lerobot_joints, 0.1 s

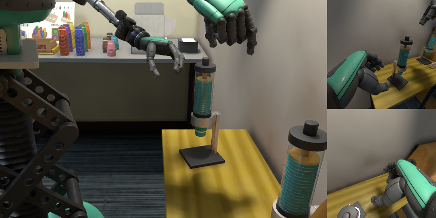R joints 30 96 -27 136 50 -80 122, 433 -362 331, 34 18 -92, 43 -90 -1, 47, tips 15 4 124, 15 89 125, 6 44 74, -10 40 66, -21 39 59. L joints 71 43 -101 114 -7 -16 118, 410 -83 204, -8 -71 -70, -86 40 -31, 42, tips 15 -18 124, 21 -75 126, 4 -75 125, -12 -76 121, -27 -78 109. Torso joints 282. Camera 75 -888 456, 35 85 -39, 93 -37 1
{"right_j1.pos": 30.1, "right_j2.pos": 95.9, "right_j3.pos": -27.0, "right_j4.pos": 136.4, "right_j5.pos": 50.5, "right_j6.pos": -80.0, "right_j7.pos": 121.8, "right_grip.pos": 49, "right_thumb_x.pos": 14.8, "right_thumb_y.pos": 4.3, "right_thumb_z.pos": 124.3, "right_index_x.pos": 15.2, "right_index_y.pos": 89.2, "right_index_z.pos": 125.4, "right_middle_x.pos": 6.0, "right_middle_y.pos": 43.8, "right_middle_z.pos": 74.2, "right_ring_x.pos": -9.5, "right_ring_y.pos": 40.3, "right_ring_z.pos": 65.8, "right_little_x.pos": -21.2, "right_little_y.pos": 39.3, "right_little_z.pos": 59.4, "left_j1.pos": 70.6, "left_j2.pos": 43.4, "left_j3.pos": -100.8, "left_j4.pos": 113.8, "left_j5.pos": -7.1, "left_j6.pos": -16.0, "left_j7.pos": 118.0, "left_grip.pos": 44, "left_thumb_x.pos": 15.2, "left_thumb_y.pos": -18.0, "left_thumb_z.pos": 124.2, "left_index_x.pos": 21.1, "left_index_y.pos": -75.1, "left_index_z.pos": 125.6, "left_middle_x.pos": 4.3, "left_middle_y.pos": -74.7, "left_middle_z.pos": 125.2, "left_ring_x.pos": -12.4, "left_ring_y.pos": -75.6, "left_ring_z.pos": 121.4, "left_little_x.pos": -27.4, "left_little_y.pos": -77.8, "left_little_z.pos": 109.3, "t1.pos": 281.7}

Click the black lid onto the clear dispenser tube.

{"right_j1.pos": 30.3, "right_j2.pos": 97.4, "right_j3.pos": -27.5, "right_j4.pos": 135.9, "right_j5.pos": 51.3, "right_j6.pos": -78.4, "right_j7.pos": 121.7, "right_grip.pos": 49, "right_thumb_x.pos": 14.8, "right_thumb_y.pos": 4.0, "right_thumb_z.pos": 124.2, "right_index_x.pos": 15.3, "right_index_y.pos": 89.4, "right_index_z.pos": 125.4, "right_middle_x.pos": 6.2, "right_middle_y.pos": 43.9, "right_middle_z.pos": 73.4, "right_ring_x.pos": -9.6, "right_ring_y.pos": 40.1, "right_ring_z.pos": 65.7, "right_little_x.pos": -20.8, "right_little_y.pos": 39.4, "right_little_z.pos": 59.1, "left_j1.pos": 70.7, "left_j2.pos": 43.4, "left_j3.pos": -100.9, "left_j4.pos": 113.8, "left_j5.pos": -7.0, "left_j6.pos": -16.0, "left_j7.pos": 118.0, "left_grip.pos": 43, "left_thumb_x.pos": 15.0, "left_thumb_y.pos": -18.0, "left_thumb_z.pos": 124.1, "left_index_x.pos": 21.0, "left_index_y.pos": -74.3, "left_index_z.pos": 125.6, "left_middle_x.pos": 4.0, "left_middle_y.pos": -74.3, "left_middle_z.pos": 125.1, "left_ring_x.pos": -12.5, "left_ring_y.pos": -75.7, "left_ring_z.pos": 121.4, "left_little_x.pos": -27.4, "left_little_y.pos": -78.0, "left_little_z.pos": 109.3, "t1.pos": 281.6}
